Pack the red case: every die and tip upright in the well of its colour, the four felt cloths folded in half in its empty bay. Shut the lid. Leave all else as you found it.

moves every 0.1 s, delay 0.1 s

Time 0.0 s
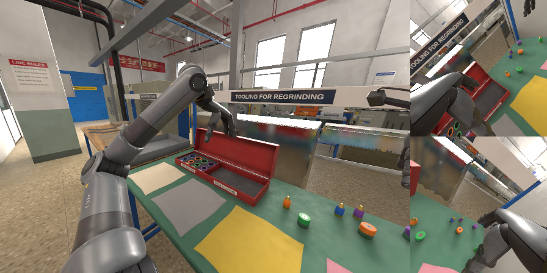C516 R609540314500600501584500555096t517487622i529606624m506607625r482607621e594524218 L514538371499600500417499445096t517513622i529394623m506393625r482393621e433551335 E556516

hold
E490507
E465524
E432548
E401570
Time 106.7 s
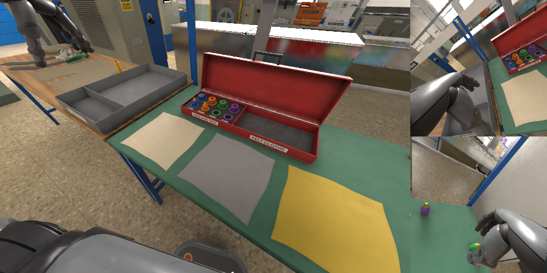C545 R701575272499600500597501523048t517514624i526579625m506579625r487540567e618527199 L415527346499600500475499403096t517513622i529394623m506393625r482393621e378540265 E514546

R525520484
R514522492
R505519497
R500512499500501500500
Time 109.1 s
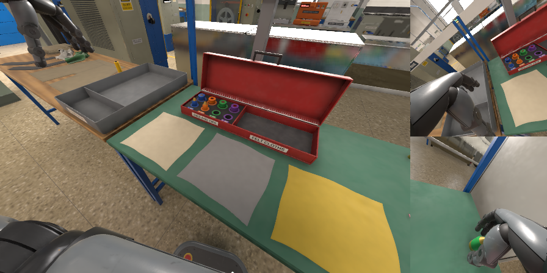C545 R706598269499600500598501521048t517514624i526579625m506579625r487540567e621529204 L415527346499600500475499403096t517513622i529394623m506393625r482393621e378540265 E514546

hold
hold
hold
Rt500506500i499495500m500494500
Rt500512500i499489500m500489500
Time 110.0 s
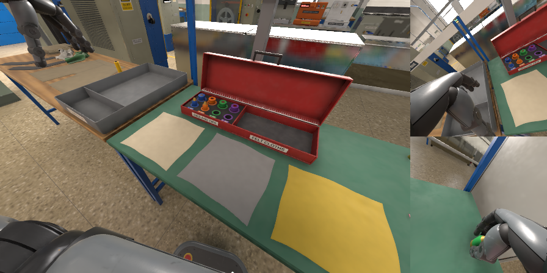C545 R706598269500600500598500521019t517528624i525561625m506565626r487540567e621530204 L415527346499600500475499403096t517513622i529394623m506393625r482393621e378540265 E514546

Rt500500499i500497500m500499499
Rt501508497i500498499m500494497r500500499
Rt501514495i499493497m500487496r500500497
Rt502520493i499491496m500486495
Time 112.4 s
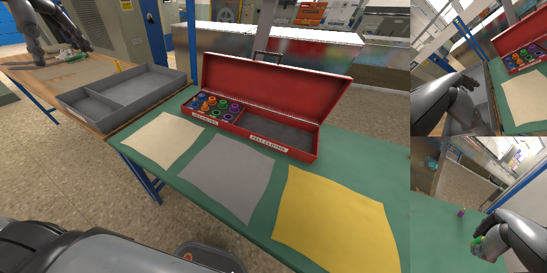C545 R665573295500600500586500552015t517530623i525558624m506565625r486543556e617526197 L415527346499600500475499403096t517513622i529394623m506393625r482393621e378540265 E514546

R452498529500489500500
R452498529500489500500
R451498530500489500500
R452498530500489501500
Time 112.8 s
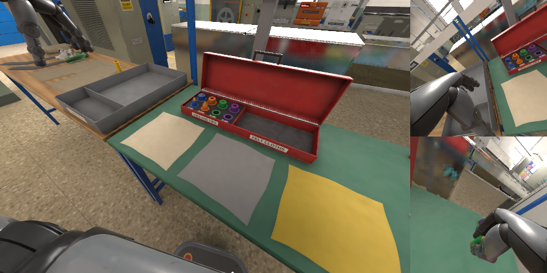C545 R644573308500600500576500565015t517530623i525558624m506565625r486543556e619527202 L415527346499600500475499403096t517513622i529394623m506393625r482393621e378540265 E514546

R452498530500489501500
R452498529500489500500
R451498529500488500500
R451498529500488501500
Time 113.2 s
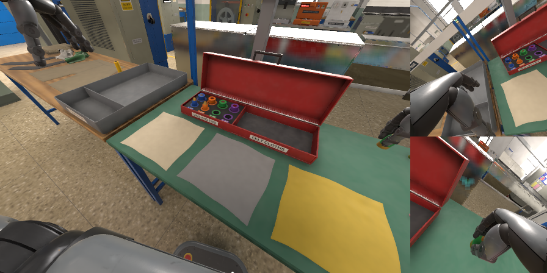C545 R624572321500600500564500577015t517530623i525558624m506565625r486543556e623529212 L415527346499600500475499403096t517513622i529394623m506393625r482393621e378540265 E514546

R452498529501488501500
R452498529501488500500e504503534
R451498528500488500500e502503537
R451499528500489500500e499502539
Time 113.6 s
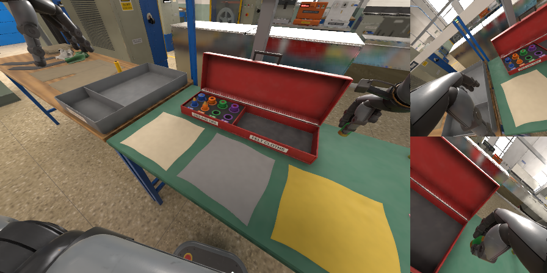C545 R603572334499600500549501587015t517530623i525558624m506565625r486543556e625530228 L415527346499600500475499403096t517513622i529394623m506393625r482393621e378540265 E514546

R451500528500490500500
R451499528501490500500
R451499527501489500500
R451499526501489500500
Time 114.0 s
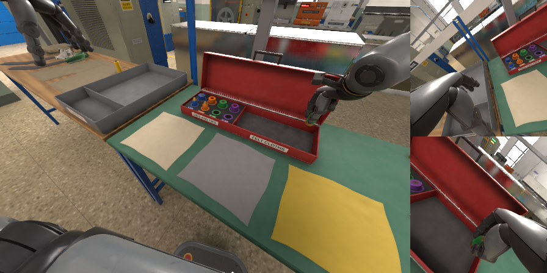C545 R582572346500600500535500594015t517530623i525558624m506565625r486543556e622532245 L415527346499600500475499403096t517513622i529394623m506393625r482393621e378540265 E514546

R450500526500489500500
R450501526500489500500
R450501527501489500500t502519494i500495498m500486494
R450501526501489500500
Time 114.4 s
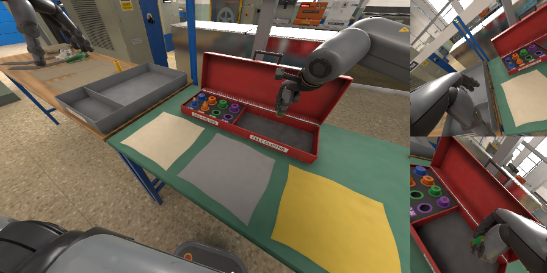C545 R564572356500600500522500598015t517530623i525558624m506565625r486543556e615534263 L415527346499600500475499403096t517513622i529394623m506393625r482393621e378540265 E514546

R450500526501489501500
R450500526501489501500
R450501526500489500500
R450500526501489500500
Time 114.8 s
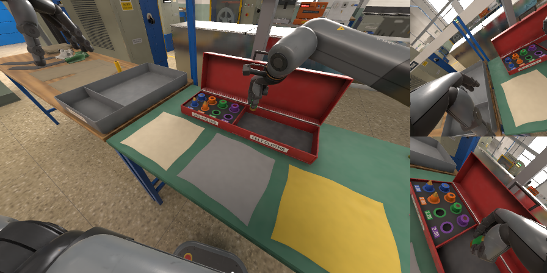C545 R539573369500600499503501600015t517530623i525558623m506565625r486543556e602535279 L415527346499600500475499403096t517513622i529394623m506393625r482393621e378540265 E514546

R450500526501489500500
R452502525501488500500
R455504524501487500500
R463512519501490501500
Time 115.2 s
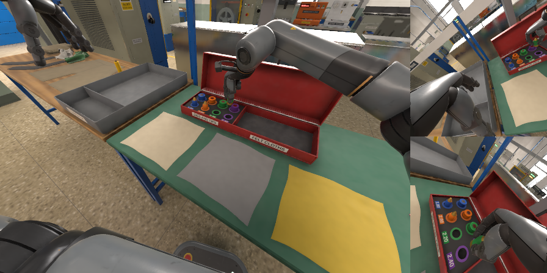C545 R522574379500600500488500599015t517530623i525558623m506565625r486543556e585538291 L415527346499600500475499403096t517513622i529394623m506393625r482393621e378540265 E514546

R474522513
R486527506
R495523502
R500515500
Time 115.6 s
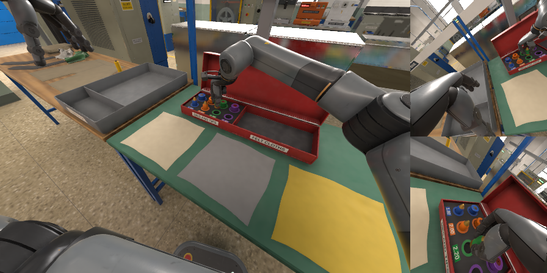C545 R514584382499600500484500599015t517530623i525558624m506565625r486543556e579542294 L415527346499600500475499403096t517513622i529394623m506393625r482393621e378540265 E514546

R501507499
R500503499
hold
hold
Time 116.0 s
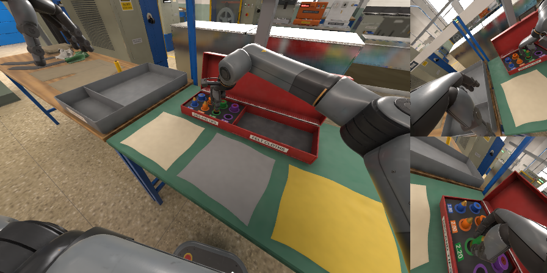C545 R514587382499600500484499599015t517530623i525558623m506565625r486543556e580543294 L415527346499600500475499403096t517513622i529394623m506393625r482393621e378540265 E514546

hold
hold
hold
R501499499
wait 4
R500500500
R499502500
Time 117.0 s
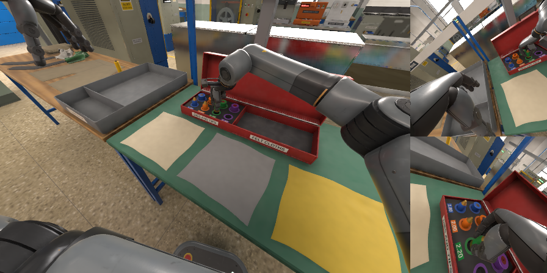C545 R514587382499600500484499599015t517530623i525558624m506565625r486543556e580543294 L415527346499600500475499403096t517513622i529394623m506393625r482393621e378540265 E514546

R499504500
R500504500i500496499m500485493
R500504500
R500504500
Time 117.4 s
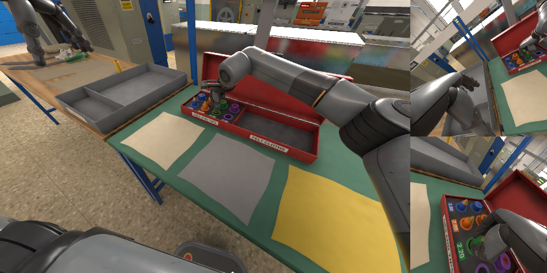C545 R514589382499600500484500599015t517530623i525559624m506565625r486543556e580544294 L415527346499600500475499403096t517513622i529394623m506393625r482393621e378540265 E514546

R500504500
R500504500
R500504499
R500504499
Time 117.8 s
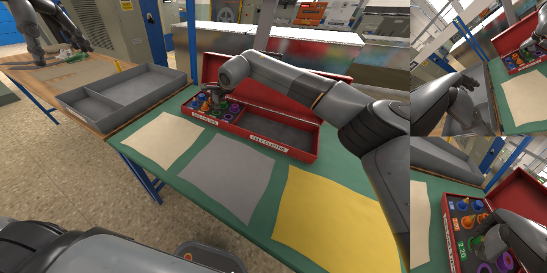C545 R514591382499600500484499599015t517530623i525559624m506565625r486543556e580545294 L415527346499600500475499403096t517513622i529394623m506393625r482393621e378540265 E514546

R500503500
R500502500
R500501500
hold
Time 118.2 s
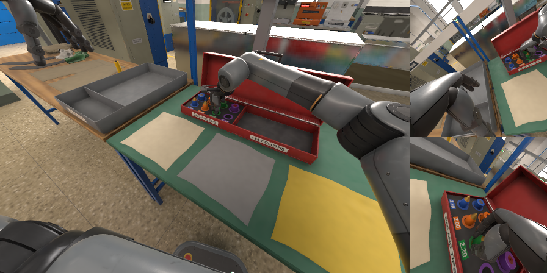C545 R514592383499600500484499599015t517530623i525559624m506565625r486543556e580546294 L415527346499600500475499403096t517513622i529394623m506393625r482393621e378540265 E514546

R500500499
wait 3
Rt501509497i500498499m500492497
Rt501500500i500499500m500499500
Rt500499500i500501500m500501500
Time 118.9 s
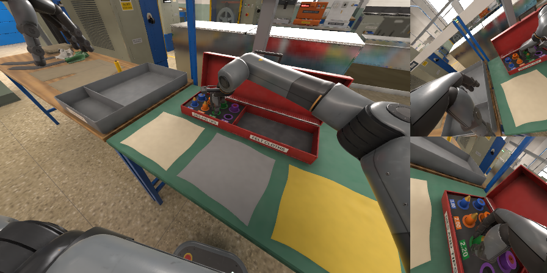C545 R514593382499600500484499599016t517530623i525559624m506565625r486543556e580546294 L415527346499600500475499403096t517513622i529394623m506393625r482393621e378540265 E514546

Rt500499500i500502500m500502500
Rt499499500i500503500m500502500
Rt500498500i500503500m500502500
Rt499491500i501511500m500507499r500499504
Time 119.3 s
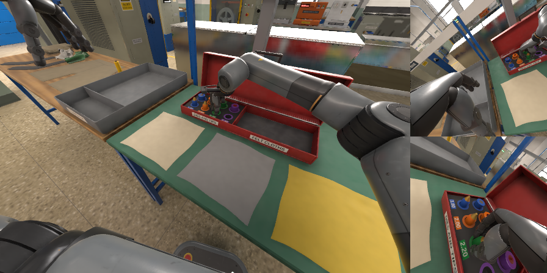C545 R514592382499600500484499599020t517528623i525561624m506568626r486543556e580546294 L415527346499600500475499403096t517513622i529394623m506393625r482393621e378540265 E514546

Ri501512501r500499505
Rt500494500r500500506
Rr500499506
Rr500499505
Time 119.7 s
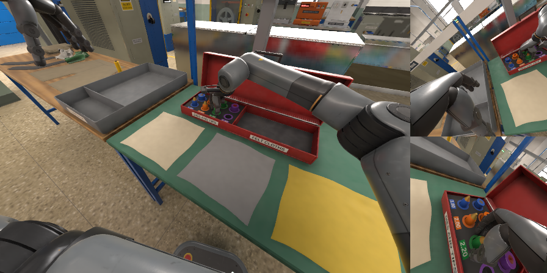C545 R514592382499600500484499599037t517520623i526573625m506574625r487542562e580546294 L415527346499600500475499403096t517513622i529394623m506393625r482393621e378540265 E514546

hold
Rr500499502
hold
Rr500500501
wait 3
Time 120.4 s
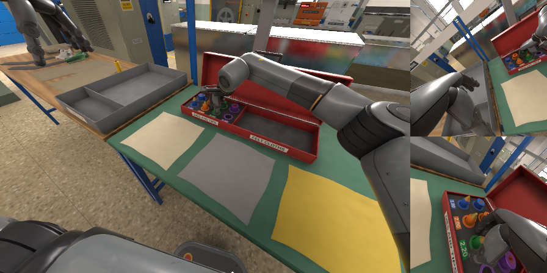C545 R514592382499600500484499599038t517520623i526573625m506574625r487540567e580546294 L415527346499600500475499403096t517513622i529394623m506393625r482393621e378540265 E514546

hold
R500500500
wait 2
R500494500t500495500i501506500m500505500
R500487500
R500476500
R502469499i500501500
R512466494500502499500
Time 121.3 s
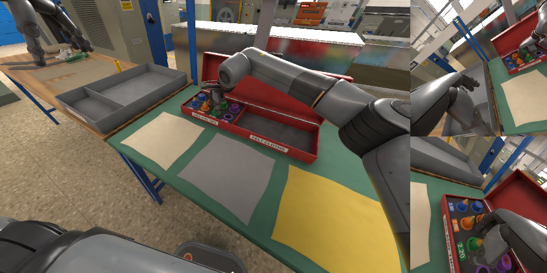C545 R514584382499600500484499599048t517515623i526579625m506579625r487540567e580542294 L415527346499600500475499403096t517513622i529394623m506393625r482393621e378540265 E514546

R525468488500505499500
R538479482500508500500
R547492478500511500500
R550499476499511500500
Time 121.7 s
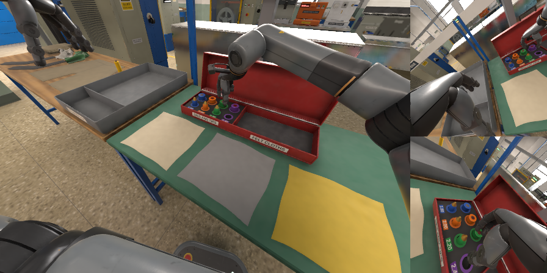C545 R526574377500600501492499600048t517515623i526579625m506579625r487540567e592536287 L415527346499600500475499403096t517513622i529394623m506393625r482393621e378540265 E514546

R550499476499511500500
R550499476499511500500
R550499476499511500500
R550500476499511500500
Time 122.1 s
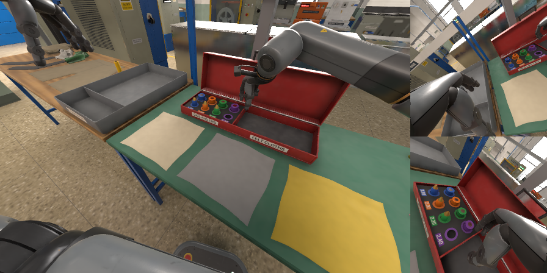C545 R549574365499600501511499599048t517515623i526579625m506579625r487540567e607535274 L415527346499600500475499403096t517513622i529394623m506393625r482393621e378540265 E514546

R550499476499511500500
R550499476499511500500
R550498476499511500500
R551498477499511499500
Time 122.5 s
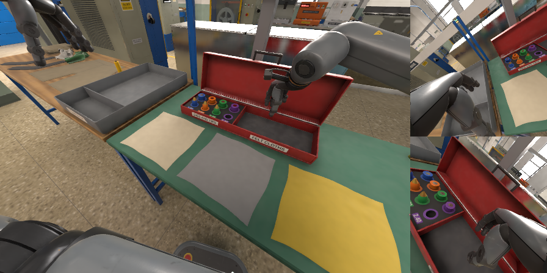C545 R568573356499600501525500597048t517515623i526579625m506579625r487540567e618534259 L415527346499600500475499403096t517513622i529394623m506393625r482393621e378540265 E514546

R551499478499511499500
R551499479500511500500
R551499481500512500500
R552499482499512500500e507494468
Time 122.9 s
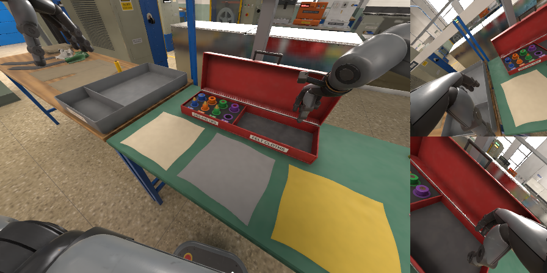C545 R590573346499600501541499591048t517515623i526579625m506579625r487540567e623533243 L415527346499600500475499403096t517513622i529394623m506393625r482393621e378540265 E514546

R552499483499511500500
R552499484500510500500
R553500485500510500500
R554500486500511500500
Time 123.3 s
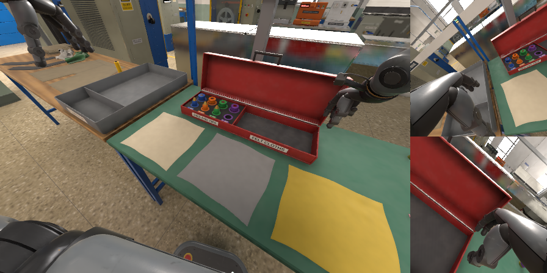C545 R612573338499600500555500583048t517515623i526579625m506579625r487540567e625532231 L415527346499600500475499403096t517513622i529394623m506393625r482393621e378540265 E514546

R554500488500511499500
R554500489500511499500
R554500490499510500500
R554500490500510500500
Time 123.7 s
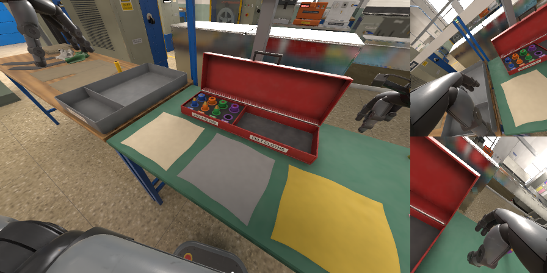C545 R638573332499600500569500572048t517515623i526579625m506579625r487540567e625532226 L415527346499600500475499403096t517513622i529394623m506393625r482393621e378540265 E514546

R554501491500511500500
R554501491500511499500
R554500491500511499500
R554500491500511499500
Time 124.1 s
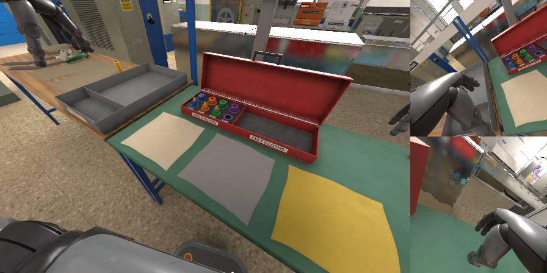C545 R662573328499600500580500560048t517515623i526579625m506579625r487540567e625533226 L415527346499600500475499403096t517513622i529394623m506393625r482393621e378540265 E514546

R554500491500511500500
R552502491500512500500e500502515
R548505492500513499500
R538512494
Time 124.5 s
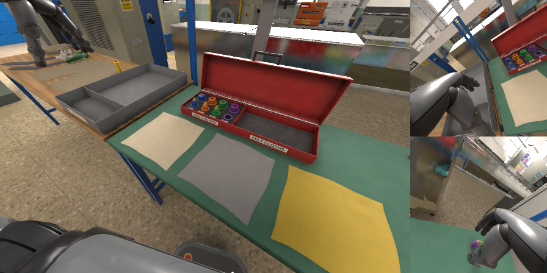C545 R684574324499600500589501545048t517515623i526579625m506579625r487540567e625535232 L415527346499600500475500403096t517513622i529394623m506393625r482393621e378540265 E514546

R527520496500503499500
R515522498
R506518499
R501512499
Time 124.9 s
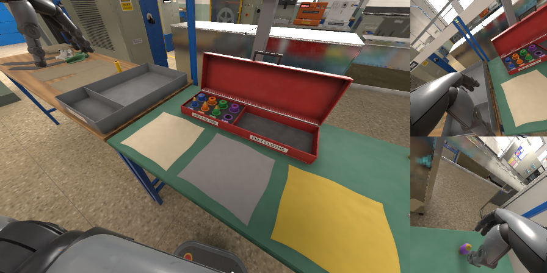C545 R692582323499600500590501543048t517515623i526579625m506579625r487540567e626538235 L415527346499600500475499403096t517513622i529394623m506393625r482393621e378540265 E514546

R499506500
hold
hold
R500500500
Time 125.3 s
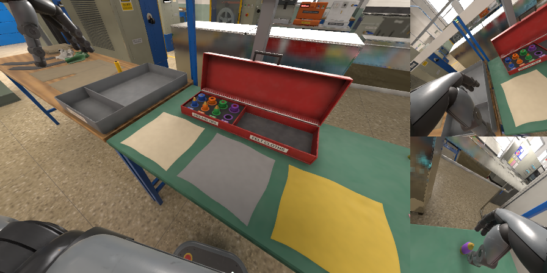C545 R691584323500600500590500543048t517515623i526579625m506579625r487540567e626538235 L415527346499600500475499403096t517513622i529394623m506393625r482393621e378540265 E514546

hold
R500500500
R500504500
R500508500
R500514500
R500519499
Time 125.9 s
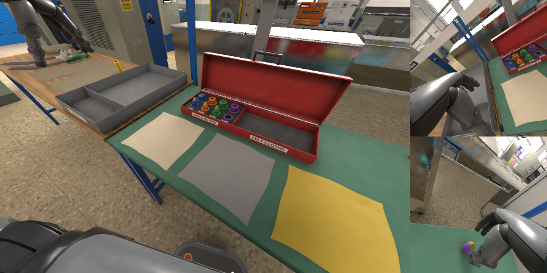C545 R692587323500600500590500543048t517515623i526579625m506579625r487540567e626539234 L415527346499600500475499403096t517513622i529394623m506393625r482393621e378540265 E514546

R500523499
R500523500
R500518500
R500513500
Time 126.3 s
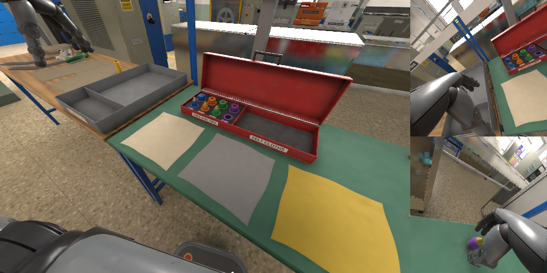C545 R692597323500600500590500543048t517515623i526579625m506579625r487540567e627541234 L415527346499600500475499403096t517513622i529394623m506393625r482393621e378540265 E514546

R500507500
R500504500
hold
hold
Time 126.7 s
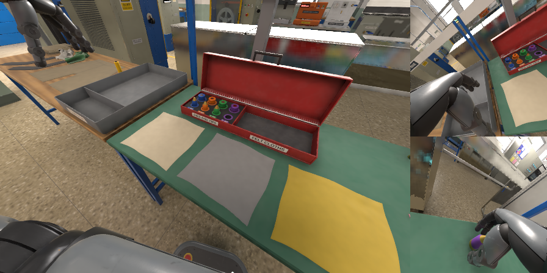C545 R692599323500600500590500543048t517515623i526579625m506579625r487540567e627542235 L415527346499600500475499403096t517513622i529394623m506393625r482393621e378540265 E514546

hold
Rt500506500i499494500m500494500
Rt500512500i499489500m500489500
Rt500512500i499488500m500488500
Rt500511500i499487500m500488500
Rt500510500m500488500
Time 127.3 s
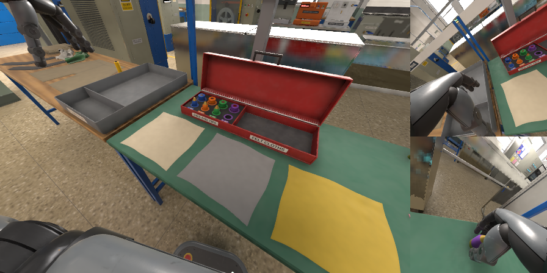C545 R692599323500600500590500543023t517527623i525566625m506567625r487540567e627542235 L415527346499600500475499403096t517513622i529394623m506393625r482393621e378540265 E514546

Rt500509500i499493500m500495500
Rt500501499i500498499m500498498
Rt501508497i500495498m500495497r500500498
Rt502515494i499492496m500491495r500500497
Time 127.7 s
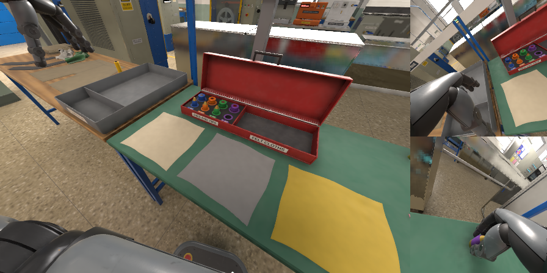C545 R692598323500600500590500543019t517528624i525562625m506565625r487540567e627542235 L415527346499600500475499403096t517513622i529394623m506393625r482393621e378540265 E514546

Rt501511496i500494498m500493497
Rt501510497r500500497
Rm500494498r500500497
Rr500500497
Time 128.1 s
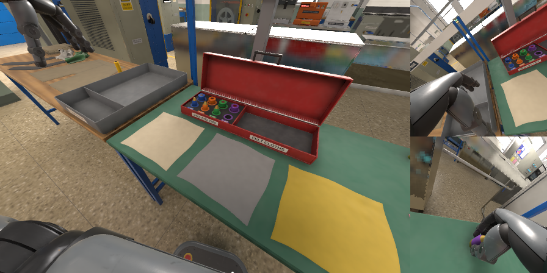C545 R692599323500600500590500543018t517529623i525561624m506564624r487540563e627542235 L415527346499600500475499403096t517513622i529394623m506393625r482393621e378540265 E514546

Rr500500497
hold
Rr500501497
hold
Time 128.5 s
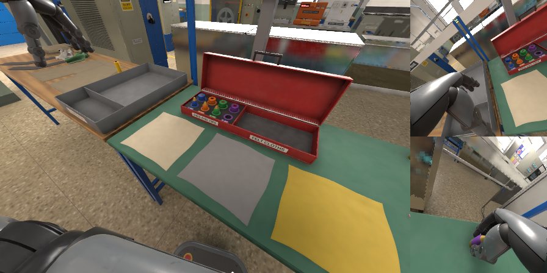C545 R692599323500600500590500543018t517529623i525561624m506564624r487541559e627542235 L415527346499600500475499403096t517513622i529394623m506393625r482393621e378540265 E514546

hold
Rr500501498
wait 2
R500493500
R500486500
